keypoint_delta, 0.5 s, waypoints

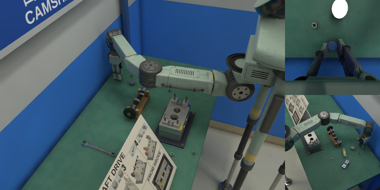R -161 906 1192, 0 100 0, -37 0 -93, 28. Base. Camera 945, -2 67 74, 100 3 0

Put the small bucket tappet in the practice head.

R500419500497500492504500509
